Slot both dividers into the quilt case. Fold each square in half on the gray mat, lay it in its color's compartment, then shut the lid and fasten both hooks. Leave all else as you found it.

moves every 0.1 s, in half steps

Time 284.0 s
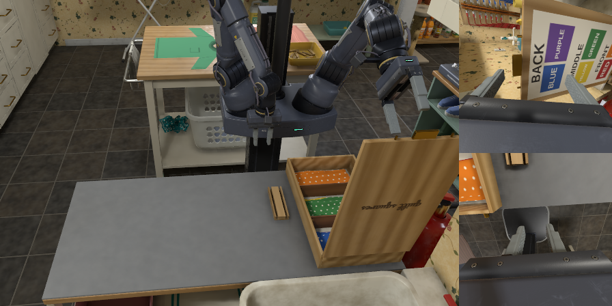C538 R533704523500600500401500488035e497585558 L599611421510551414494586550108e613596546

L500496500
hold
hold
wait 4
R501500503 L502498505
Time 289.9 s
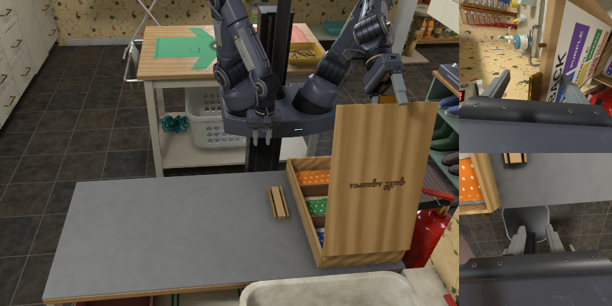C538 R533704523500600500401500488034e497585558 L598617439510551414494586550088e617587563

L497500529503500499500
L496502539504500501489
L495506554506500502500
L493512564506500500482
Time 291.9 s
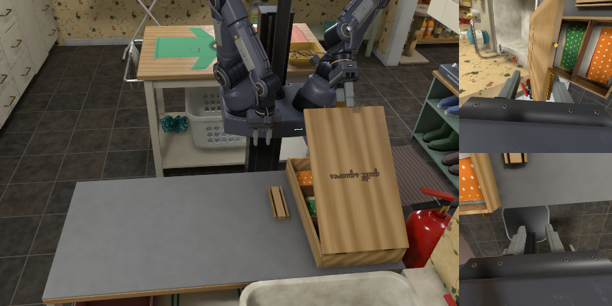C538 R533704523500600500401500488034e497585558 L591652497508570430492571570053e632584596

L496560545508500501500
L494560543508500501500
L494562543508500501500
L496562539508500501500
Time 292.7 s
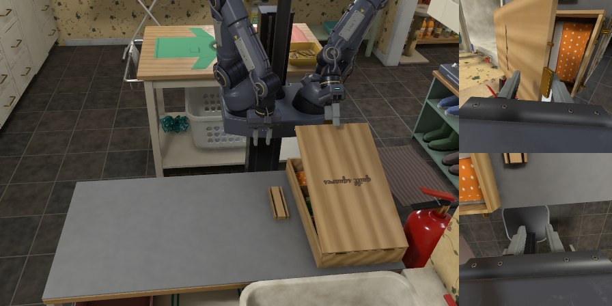C538 R533704523500600500401500488034e497585558 L589679513507578438491563577053e628583591

L498568527508500501500
L497568525508500501500
L498568521508500501500
L497570518508500501500
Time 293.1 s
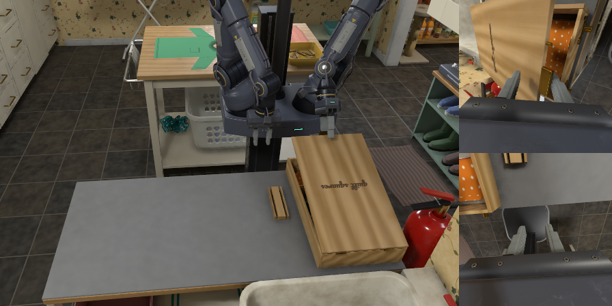C538 R533704523500600500401500488034e497585558 L589694518507582443490558581053e621583579

L498568516506500500500
L498564512504500500500
L499554508
L500542506502500501500
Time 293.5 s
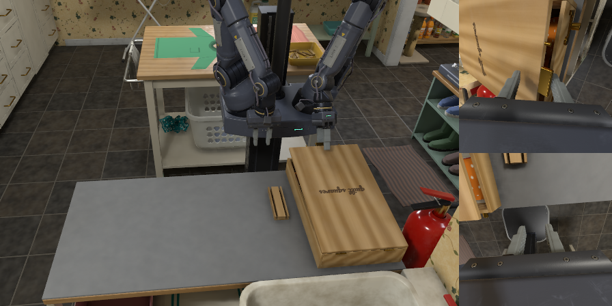C538 R533704523500600500401500488034e497585558 L588708520507584446490555583053e612586563

L500528504
L499518504
L499512504
L499506502
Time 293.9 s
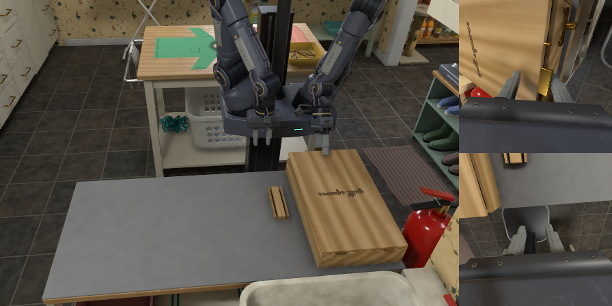C538 R533704523500600500401500488034e497585558 L588713521507584446490554583053e609590556

L501504503
L501506503
L502508501
L500506500
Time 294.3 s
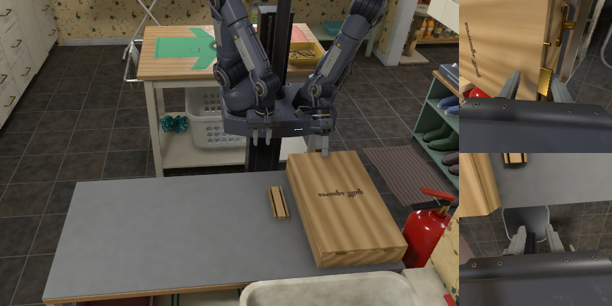C538 R533704523500600500401500488034e497585558 L588715521507584446490554584053e609591554

L500506500
L500506500
L500506500
L500506500
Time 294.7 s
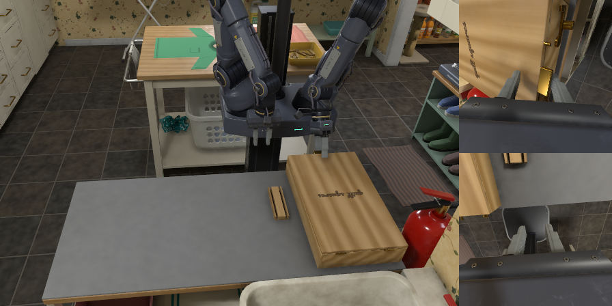C538 R533704523500600500401500488034e497585558 L588716521507584446490554584053e608593551

L500504500e492504493
L500504500e492504493
Le496502494
hold
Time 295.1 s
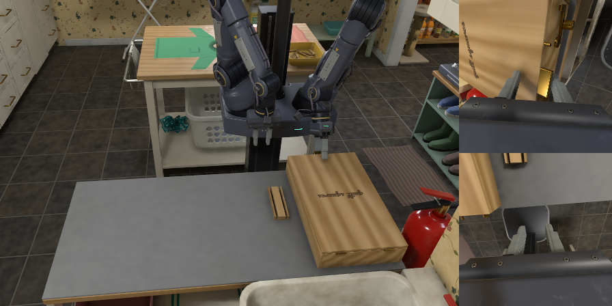C538 R533704523500600500401500488034e498584558 L588717521507584446490554583053e607593549

hold
R503500503 L501492509
R506502502499502497500 L499484515
R511506504498502493500 L500472523
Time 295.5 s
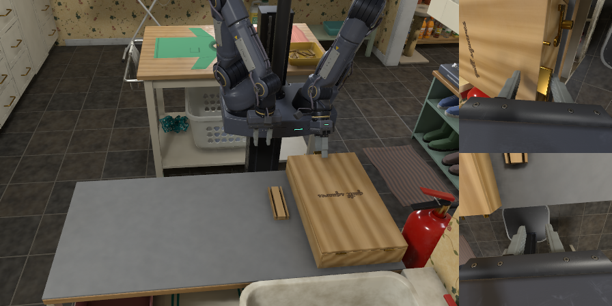C538 R533705523501600500401501488034e498584557 L588716522507584446490554583053e607592552

R516510504499500491500 L502466529499498502497
R518510505498500489500 L506472524503492508500
R518508505498502489500 L511484515510484514500
R514506503498502489500 L515490510512480520500
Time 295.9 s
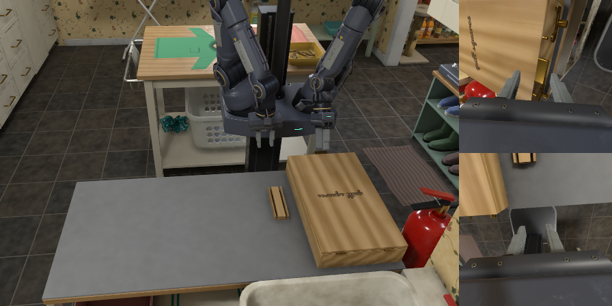C538 R537707524508600499401508489034e498585556 L589710526505586449482551584049e613587562

R514506503498500489497 L518494509511478521497
R514508503499500487500 L518496509513476522500
R516510504499502487500 L518498509514476520500
R516510504499502487500 L520496510513474522500
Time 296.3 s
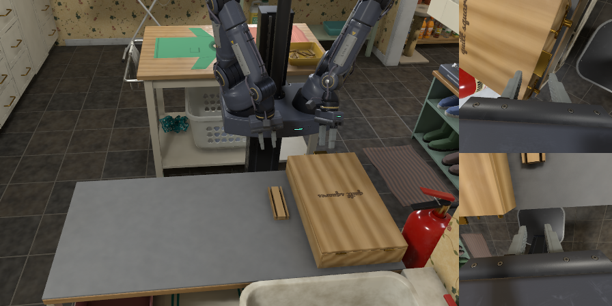C538 R540709524517598498402517490031e496586554 L593710528499590457461539583046e621585569

R518510505498500489500 L519496512513474522496
R518508505498500489500 L517496511513476522500
R518508505498502489500 L518496509513478522500
R516510504499502487500 L519494507513476522500
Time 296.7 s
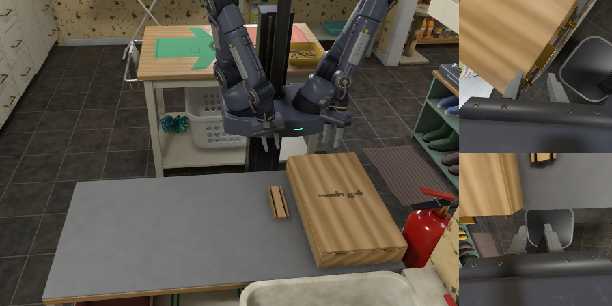C538 R543711524526597496404525490031e495587551 L597709530491593465441523578042e626584576

R516510504499500487497 L519494507513476522495
R516508502498500489500 L516496508513476522500
R518508503498502489500 L518496509513476522500
R518510505499502487500 L518500509513476522500
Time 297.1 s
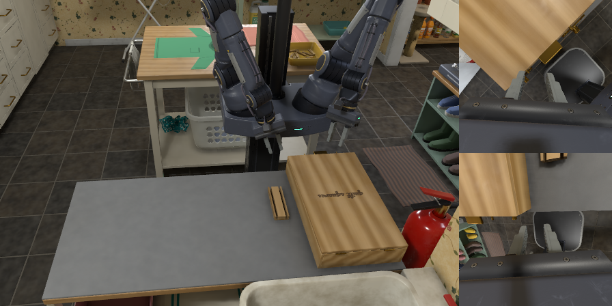C538 R547713525534594495406534491028e493590546 L601708531481594472426505567037e635586581

R515510506499500487500 L516504508513476522497
R514508503498500489500 L512508507513476522500
R516508502498500489500 L512512507513476522500
R516508504498502489500 L513514505513476522500
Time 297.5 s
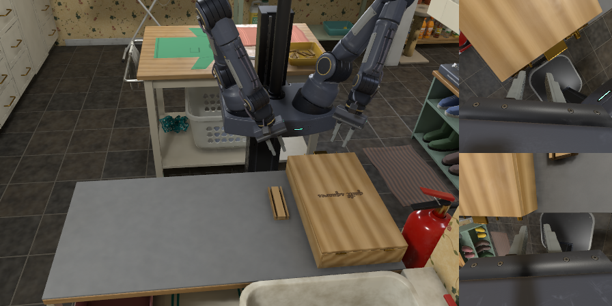C538 R551715525542590494410542490028e490594541 L604710532471593476416487552034e643590582

R516508504498502489500 L514516503513476522497
R516508504498502489500 L512516502513476522500
R516508504499500487497 L511516504513476522500
R516508504499500487500 L514516503513476522500
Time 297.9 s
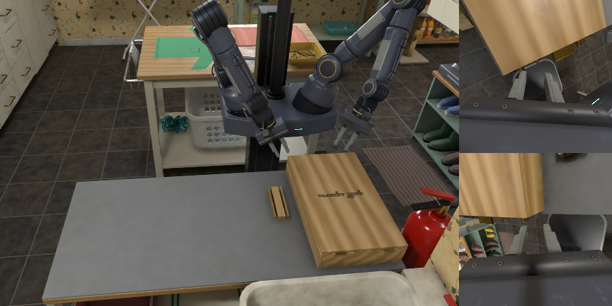C538 R554717526550586493413549491028e486599535 L607713532459589479412468534031e652595581

R514508503498500489500 L514516503512476520496
R514508503500502489500 L514516503511476521500
R516508504500502489500 L513516505513476522500
R516508504498500489500 L514516503513476522500
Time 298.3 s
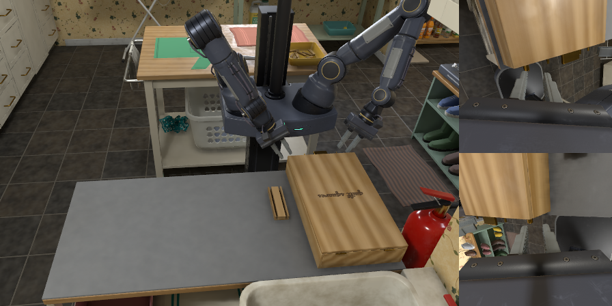C538 R557719526557582492418556492025e483605530 L610717532449584479414452515027e661602582

R514508503498500489500 L512516502513476522497
R512508502498502489500 L511514500512476520500
R511506504498502489500 L510514502511480517500
R509504504499500491500 L507510503508486514500
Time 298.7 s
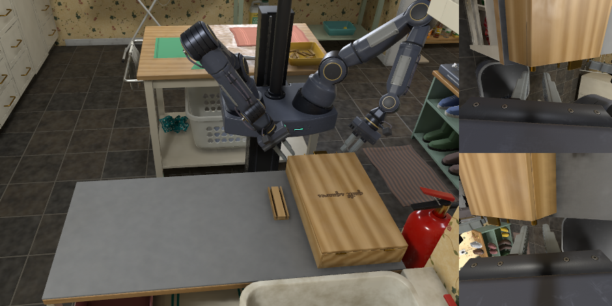C538 R560721526563577490422562491025e479612524 L613720532441578477421439497024e668609584

R507502503 L506506502505490510500
R503500503499500497500 L502502501503494503500
L501500503502498501500
hold
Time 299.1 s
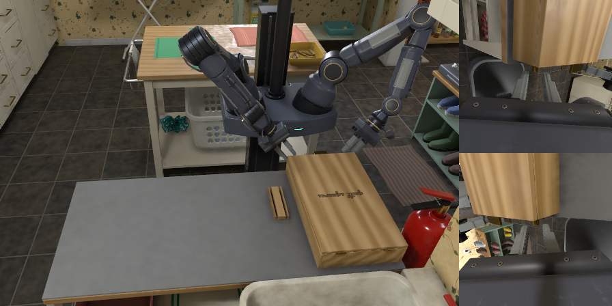C538 R562721527565575490424564491025e478614523 L614721532439575476424436491024e670612584

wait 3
L497498501
hold
L498498499
hold
hold
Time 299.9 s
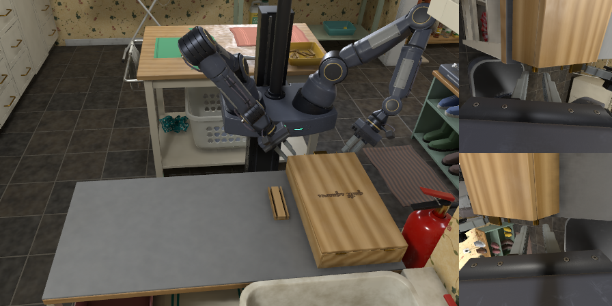C538 R561721527565575490424564491025e478614523 L614721532439575476424436491024e670611584

hold
R502502501 L495502502
R504506501 L493506502
R508510501 L490510498
R510514502 L488514498
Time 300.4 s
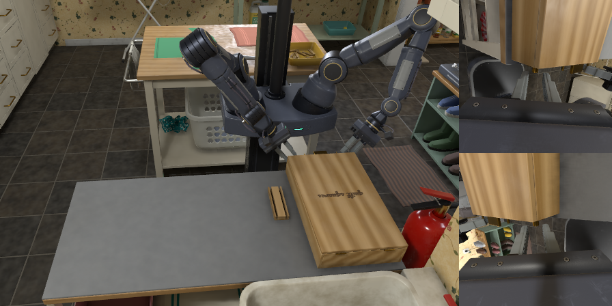C538 R562722526565575490424564491025e480615521 L613722532439575476424436491024e671613583

R515518501 L484516498
R515518499 L484518498
R515518501 L484518498
R515518501 L482518497
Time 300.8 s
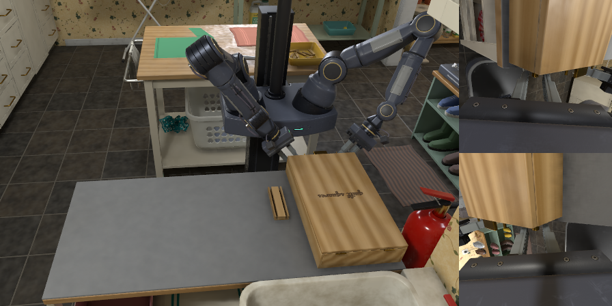C538 R566727526565575490424564491025e484619517 L609727531439575476424435491024e674618579

R515516501 L482516497
R515514499 L484514498
R513510501 L485510499
R508506501 L492506499
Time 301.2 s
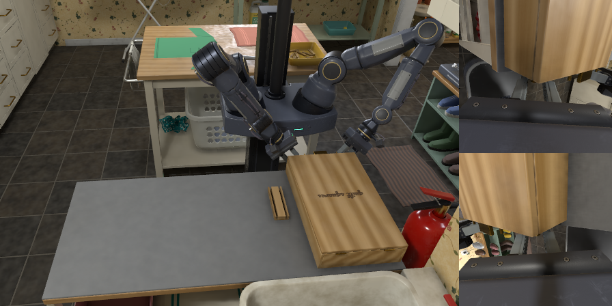C538 R569730526565575490424564491025e489622514 L606730530439575476424435491024e675622575

hold
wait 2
L497498501
hold
R499496502 L497496503
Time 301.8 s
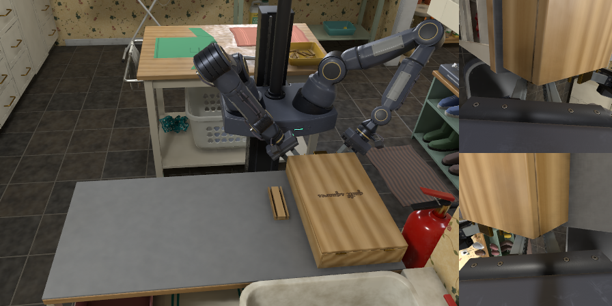C538 R570730526565575490424564491025e490622514 L606730530439575476424436491024e675622575

R501492503 L495492502
R500490504 L497490503
R499488504 L499488502
R497486503 L500486504
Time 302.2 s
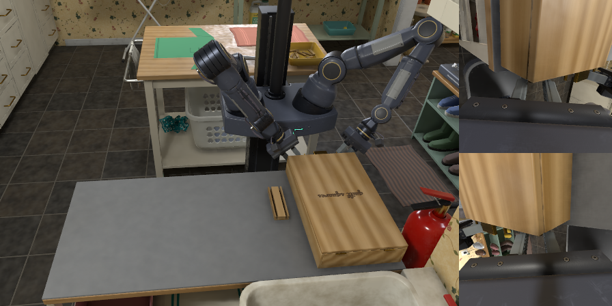C538 R570728526565575490424564491025e490621515 L606728530439575476424436491025e674620575

R497486503 L499486504
R499488504 L499488504
R499488504 L499488504
R500486504 L497486503
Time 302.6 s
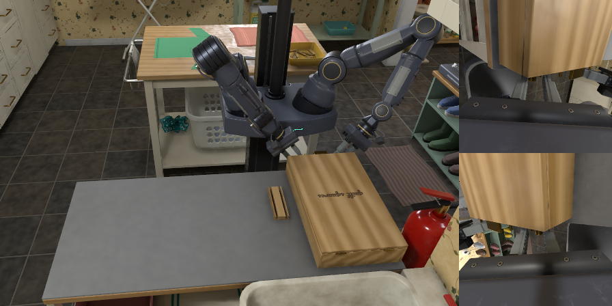C538 R569726526565575490424564491025e489618517 L606726531439575476424436491025e673618577

R501488503 L497486501
R501488503 L497488501
R502488501 L496488500
R501488503 L495488502
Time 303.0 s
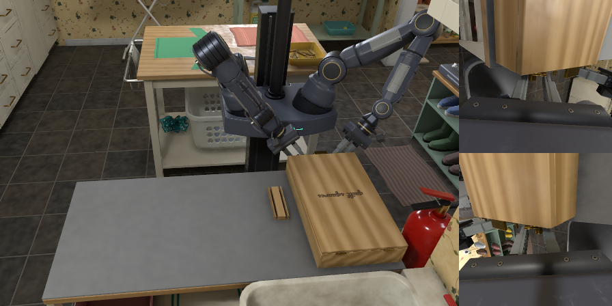C538 R570723527565575490424564491025e489616518 L605723530439575476424436491025e672615578

R503490503 L495488502
R504490501 L493490502
R504492501 L493492502
R504494501 L493494502
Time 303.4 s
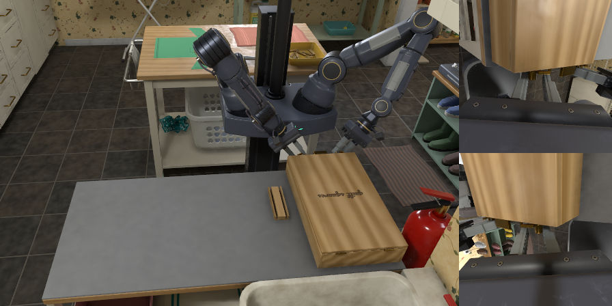C538 R571722527565575490424564491025e489614519 L604722531439575476424436491025e670613578

R504494501 L494496500
R504494501 L494496500
R504496501 L496496500
R503498503 L495496502
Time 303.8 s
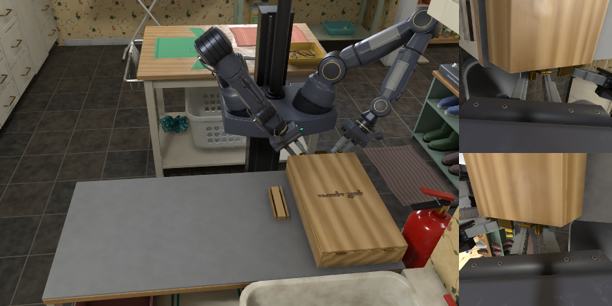C538 R572721527565575490424564491025e490613520 L603721530439575476424436491025e670613578

R501498503 L495496502
R501498503
L497498501
R501498503 L497498501
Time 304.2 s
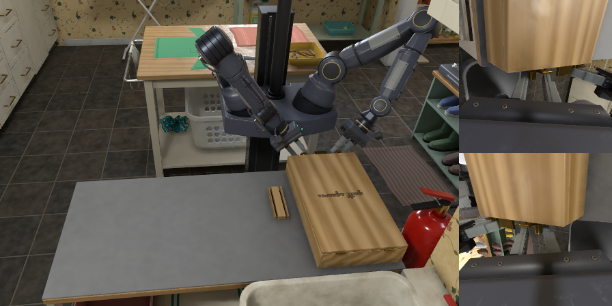C538 R572721527565575490424564491025e491613520 L603721530439575476424436491025e670613578

R501498503 L496498500
hold
R499498502 L497498503
hold
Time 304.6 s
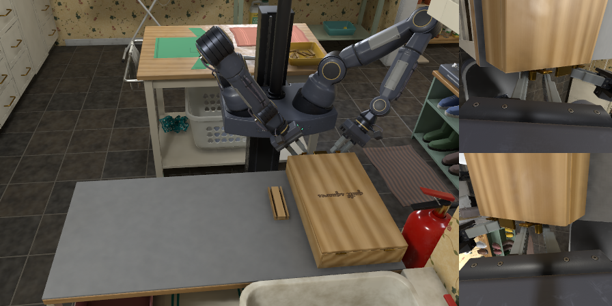C538 R573721527565575490424564491025e491612520 L602721530439575476424436491024e670613578

R499498502
L497498501
hold
R499498502
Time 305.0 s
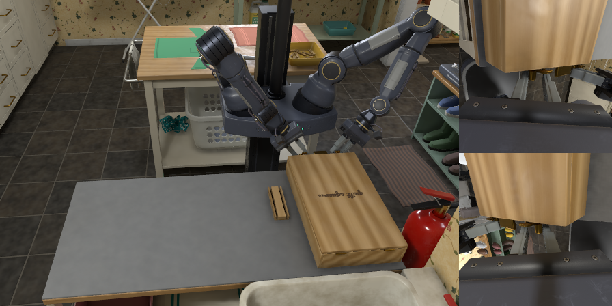C538 R573721527565575490424564491025e491612520 L602720530439575476424436491025e670613578

L499498502
hold
R499498502
L497498501
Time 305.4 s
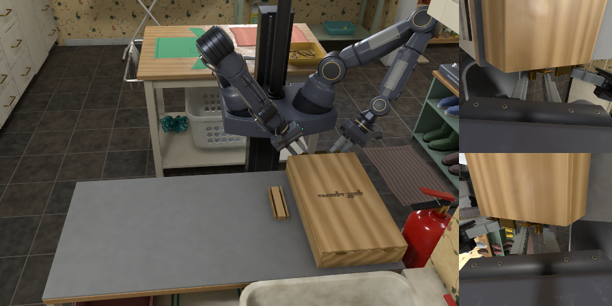C538 R573720527565575490424564491025e492612520 L602720530439575476424436491025e670613578

hold
R501498503
hold
L496498500
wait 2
R499498502 L499498502
hold
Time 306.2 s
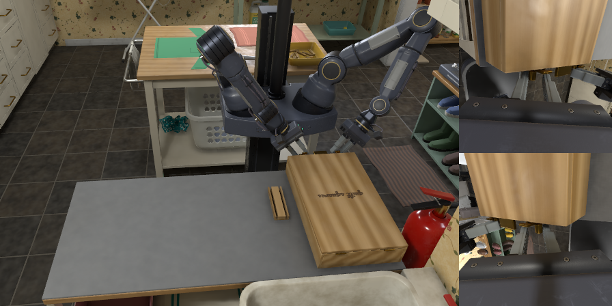C538 R573720527565576490424564491025e492612520 L602720530439576476424436491025e669612578

hold
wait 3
R495500502 L502498505
R490500505 L505498508
R485494507 L511494511
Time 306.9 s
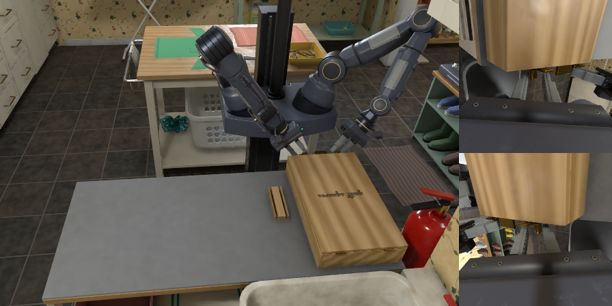C538 R572720527565575490424564491025e491612520 L603720531439575476424436491024e670612579

R481484510 L514486514
R476476512 L518476515
R474470512501500503516 L520468516499500497517
R474464507500500506500 L520462514500500494500
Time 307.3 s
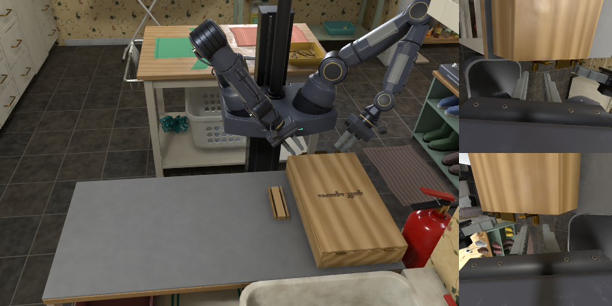C538 R568717529565575490424564491025e486608525 L606717533439575476424436491024e666607585

R474458505498500510531 L522460510502500490531
R473456503498500512500 L523458507502500488500
R474458501499500513534 L523458507501500487539
R475458503499500513500 L521458506501500487500
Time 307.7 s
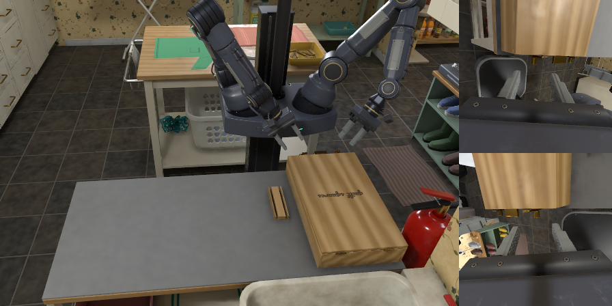C538 R562707529558581489419557490065e484596540 L612707535446581477419443490060e654595592

R475458503500500511520 L522458509501500487525
R473458503498500510500 L523458507500500489500
R474458501498500512514 L523458507500500489514
R476458501498500512500 L523458507502500488500
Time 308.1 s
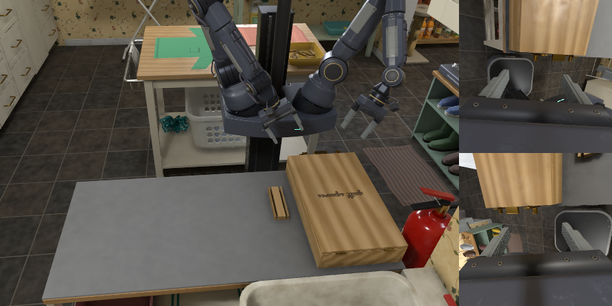C538 R557699530551585488414550490098e483587557 L617699536453585477414450490099e639586597

R478462502499500513509 L521460508502500490508
R478468500500500511500 L517466506501500492500
R483474500499500508503 L513474505501500492503
R489482500 L509482504500500494500
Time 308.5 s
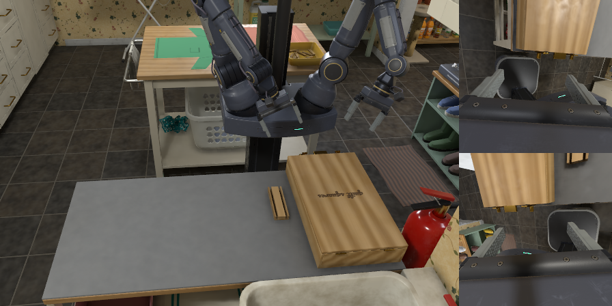C538 R553692530544589488411543490110e481585568 L621691538459589478411456489110e627582601

R493488502499500502500 L506488502
L504494501
hold
hold
